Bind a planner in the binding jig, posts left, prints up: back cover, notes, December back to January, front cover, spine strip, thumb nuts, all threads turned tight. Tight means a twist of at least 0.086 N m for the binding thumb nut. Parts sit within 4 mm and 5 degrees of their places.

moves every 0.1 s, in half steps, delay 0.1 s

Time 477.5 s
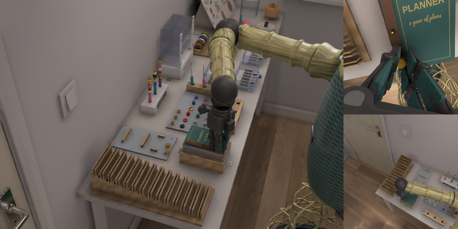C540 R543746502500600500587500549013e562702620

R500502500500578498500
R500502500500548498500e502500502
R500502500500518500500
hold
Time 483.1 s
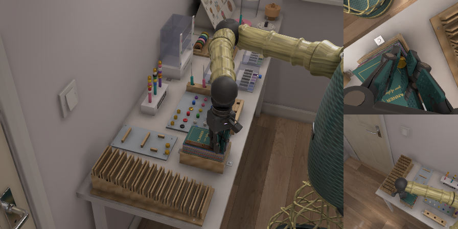C540 R543746502500600499402500479013e562703620

R500502500502600498500e497496497
R500502500500602498500e502500502
R500502500500602500500e502502502
R500502500502602498500e500504500
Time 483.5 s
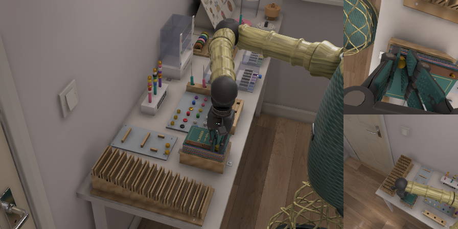C540 R543746502500600499414500552013e562702620

R500502500502600498500e498500498
R500502500500600498500e499500496
R500502500500602500500e500500498
R500502500502602498500e500504500
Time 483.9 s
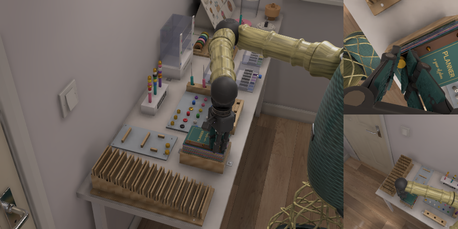C540 R543746502500600499473500596013e562702620

R500502500500602498500e502502502
R500502500500600498500e502500502
R500502500500600498500e499502496
R500502500500602498500e500500498
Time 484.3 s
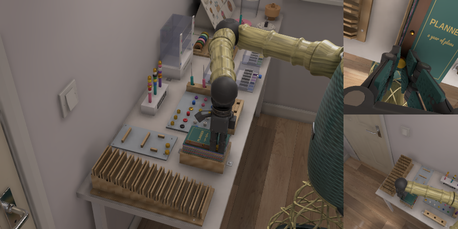C540 R543746502500600499546501589013e562702620

R500502500502602498500e498500498
R500502500502600498500e500504500
R500502500500592498500
R500502500500578500500e500498498
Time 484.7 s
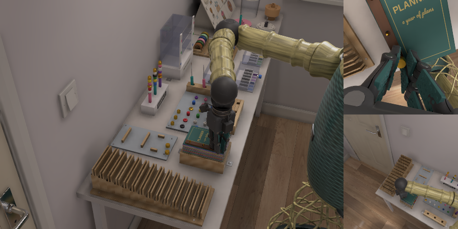C540 R543746502500600499594500535013e562702620

R500502500500552500500
hold
hold
hold
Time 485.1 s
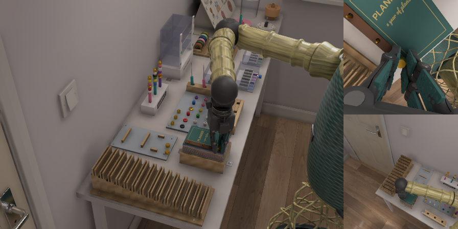C540 R543746502500600499599501513013e562702620

R500502498500500498511
hold
hold
hold
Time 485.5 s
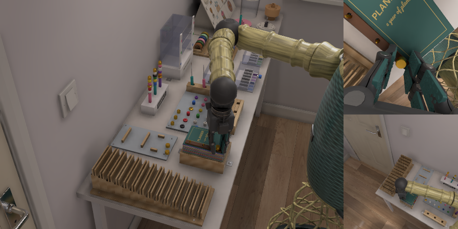C540 R543747501501600499599500513024e562702620

R502498500500498502500
R500500500500478502500
R500500500500450500500e500500500
R500498500500426500500e500504498
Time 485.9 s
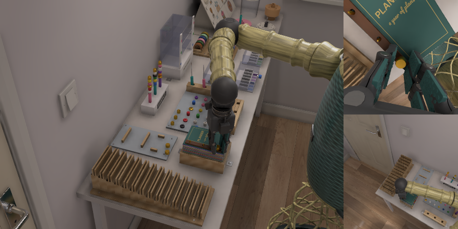C540 R543746502500600499595500530024e562702620

R500498500500410500500e500506500
R500498500500402500500e500502500
R500500498500400500500e498500498
R500500498500398500500e498498498
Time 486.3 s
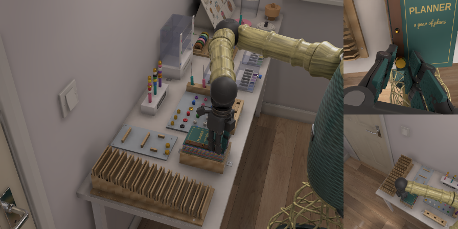C540 R543746502500600500553500585024e562702620

R500498500500398500500e500502502
R500496500498400502500e503502503
R502502500498400502500e503502503
R500502500500398500500e500502502
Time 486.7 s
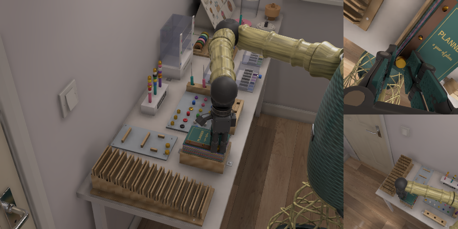C540 R543746502500600499481501598024e562703620

R500498498500398500500e497498497
R502500498500400500500e497500497
R500500500500400500500e500504502
R500498500498398502500e502500502
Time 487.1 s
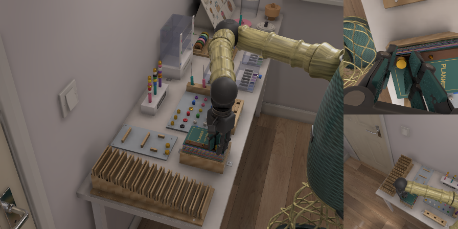C540 R543746502500600500419501558024e562703620

R502500500498398502500e502500502
R502502500500398500500e500504502
R498500500500400500500e500500500
R500500498500400500500e497498497
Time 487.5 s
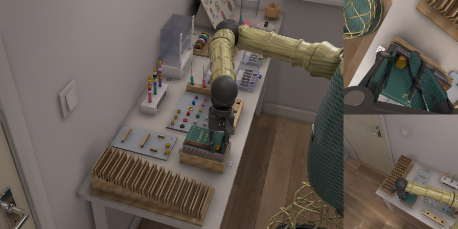C540 R543746502500600499401500486024e562703620

R502500498500400502500e497498497
R500500500500398502500e500506502
R498498500498398500500e503502503
R500500500500400500500e500500502
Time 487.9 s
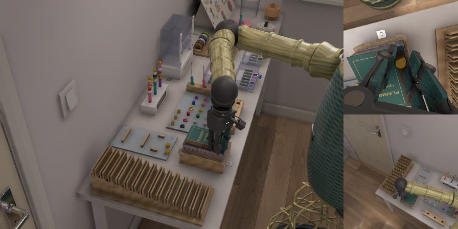C540 R543746502500600499438499422024e562703620

R502500500500400500500e500502502
R500498498500398500500e498502498
R500500498498400500500e500498498
R500502500500400500500e500504502
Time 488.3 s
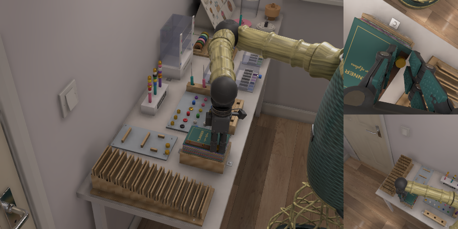C540 R543746501500600499508499400024e562704620

R500498500500404502500e500500502
R502500500500416500500
R500500500500440500476e500498500
R500500500498472500500
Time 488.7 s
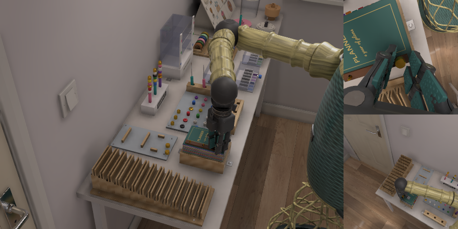C540 R543746502500600500563500422024e562703620

R500500498498492500500
hold
R500498500500514500500
R500500500502542500500e500502502
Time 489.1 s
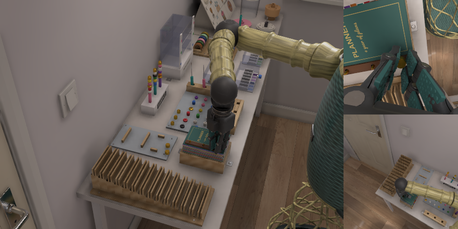C540 R543746502500600499563499422013e562703620

R500500500502570500500e497502497
R500500500500590500500e500500498
R500500500500598500500e500498498
R500500500502602500500e500500502
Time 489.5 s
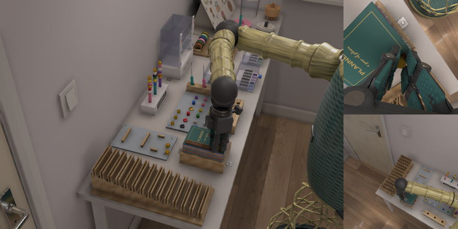C540 R543746502500600499506499400013e562704620

R500500500502604498500e500502500
R500500500500604498500e500498498
R500500500502602500500e498498498
R500500500502604500500e497500497
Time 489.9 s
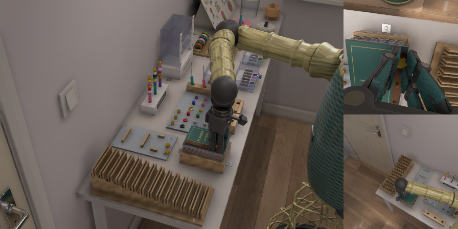C540 R543746502500600499435499424013e562704620

R500500500500604500500e502498502
R500500500500604498500e502498502
R500502498502604498500e497500497
R500502498502602500500e498502498
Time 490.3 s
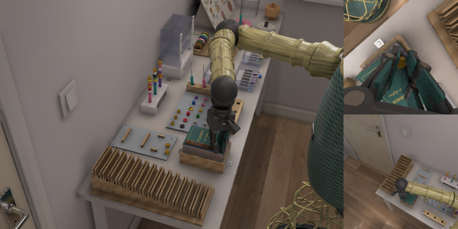C540 R543746502500600499400500491013e562704620

R500500500502602500500e498496498
R500502500502604498500e500500502
R500500500500604498500e500498498
R500502500500604498500e499496496
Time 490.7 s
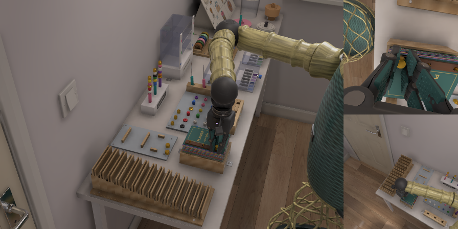C540 R543746502499600499422500563013e562703620

R500502500502604498500e498500498
R500502500500602498500e502502500
R500502500500604498500e502502502
R500502500500604498500e500500498
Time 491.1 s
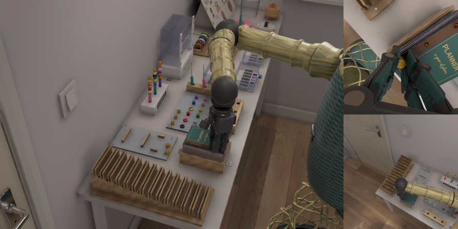C540 R543746502500600499488501599013e562703620

R500502500502604498500e497500497
R500502500500604498500e499500496
R502502500500606500500e502500502
R502502500500600500500e502502502
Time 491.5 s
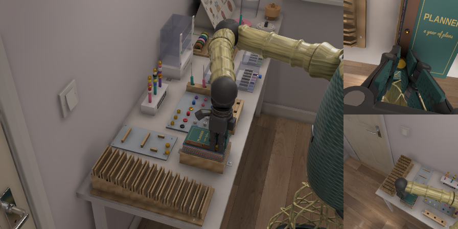C540 R543746502500600499561501580013e562703620

R500502500500586498500e500500500
R500502500500566498500
R500502500500542498500e499500496
R500500500500520500500
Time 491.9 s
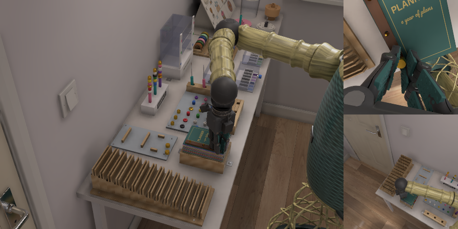C540 R543746502500600499590500543014e562703620

R500500500500510500500
hold
R500500500500506500500
hold
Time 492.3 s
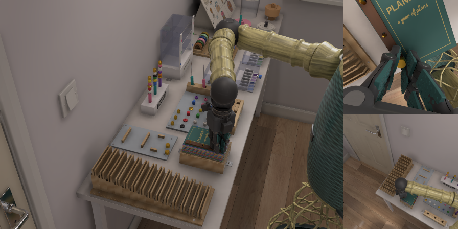C540 R543746502500600499592500539013e562702620

hold
R500500500500504500500
hold
hold
R500500500502502500512
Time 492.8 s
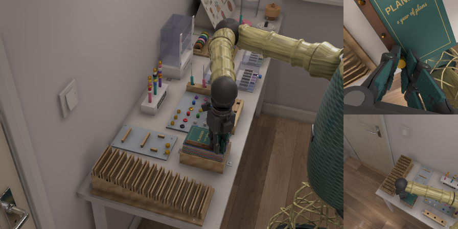C540 R543746502500600499593500537013e562702620

hold
hold
hold
hold
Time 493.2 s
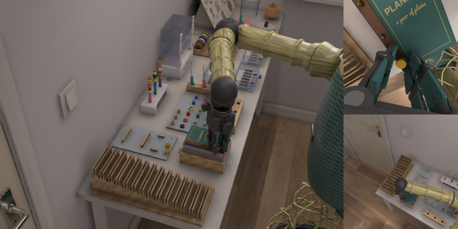C540 R543746502500600500593500537025e562702620

hold
R498484500e501498504
R489468506500498500508e503490505
R460472525500496500500e512488516
R433486541500494500500e520494526
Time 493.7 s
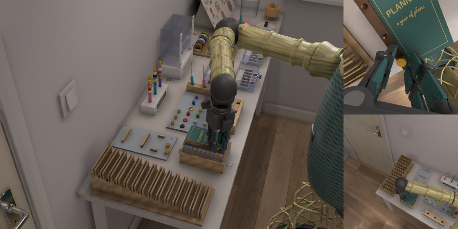C540 R541742503500600500593500538029e563700621

R416496553500492500500e523500528
R410496557500490500500e519496522
R412500556500490500500e516500517
R412498556500492502500e514496515
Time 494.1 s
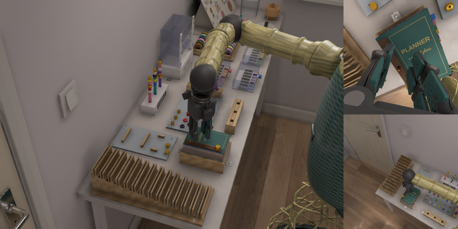C540 R523741515501600500590500543033e567700626

R414504554500492502500e511502512
R421516550500490502500e508508508
R435538541500490502500e505518503
R451562529500492502500e505528503
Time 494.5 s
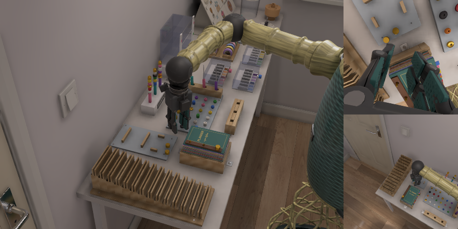C540 R505743526501600499587500549033e569702628

R467574519500492502500e504532501
R480574511500494502500e504532501
R491556504500496502500e502526498
R494534501500496500500e502516500
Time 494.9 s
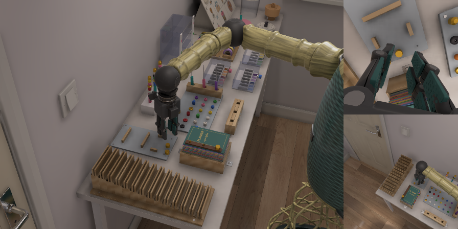C540 R499758530501600499584500554033e569708628

R498514500e502508502
hold
hold
hold
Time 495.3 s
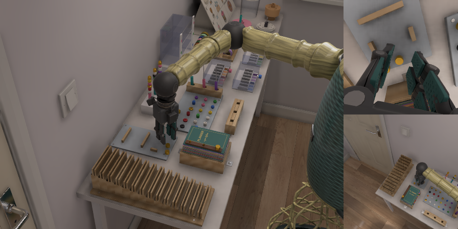C540 R498761531501600499584500555033e569709628

R498514500502500502491
R498528500
R500534500
R500530500e504520501
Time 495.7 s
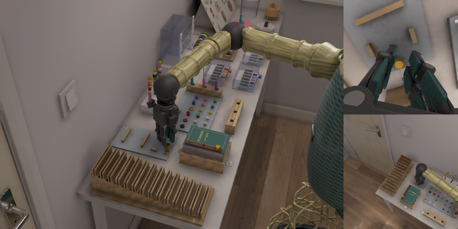C540 R498766531500600500584500555024e569710628

R500522500
R500514500
hold
hold
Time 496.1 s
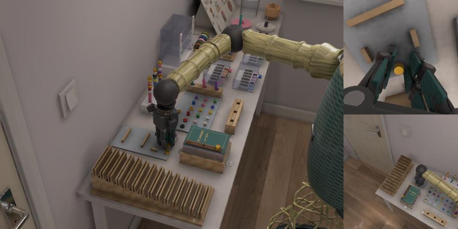C540 R498769531500600500584500555024e570713627

R500498500500500500476
hold
hold
hold
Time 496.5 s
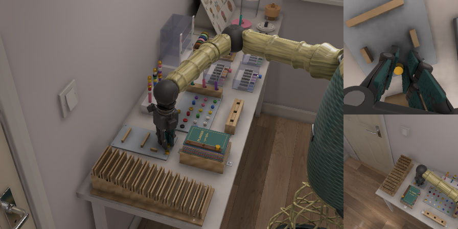C540 R498769531500600500584500555017e570713628

hold
hold
R500482498
R502462498500494500500
R505438495500462500500e496472501
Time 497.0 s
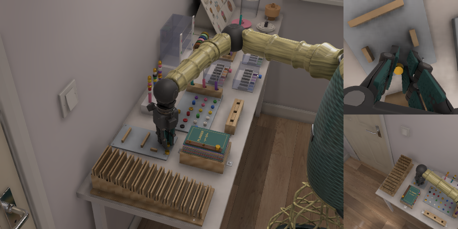C540 R498765531500600500583500556017e569710628

R508424492500428500500e497462503
R512416489500406500500e494454499
R515420486500398500500e493460495
R524432478500392498500e493464495
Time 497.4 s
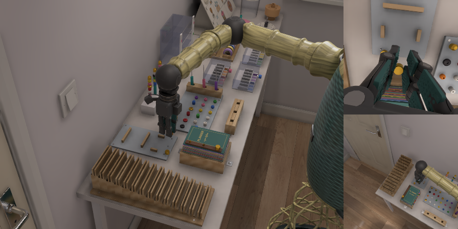C540 R500748529499600500533500594017e569702628

R532446470500386498500e493470495
R544464460500386500500e490484490
R553478453500386500500e490496490
R562494447500386500500e486504485
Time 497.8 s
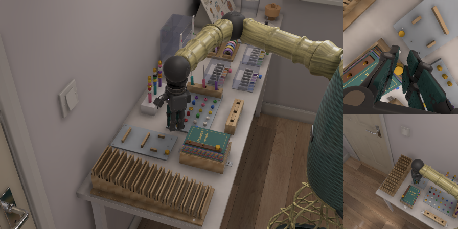C540 R510740521500600500451500587017e566698626

R565500443500386498500e484504483
R568502438500386498500e478502474
R569504440500388500500e477506472
R562502447498398500500e482506475
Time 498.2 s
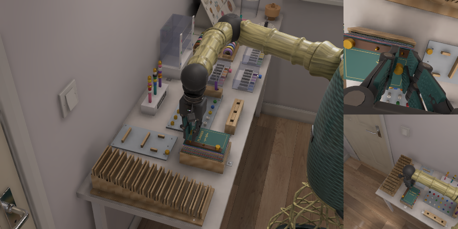C540 R524740508499600501402499521017e562699621

R554500455498410498500e483504477
R537502465500434498500e483502479
R524504478500460498500e491506486
R510496492500482500500
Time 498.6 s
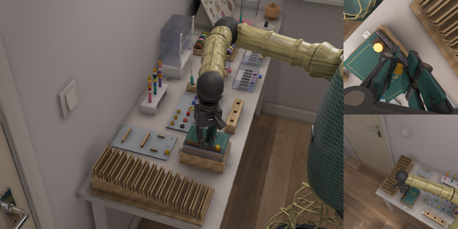C540 R532741500500600500404500471017e559699617

R503498497500494500500
hold
hold
R499502504
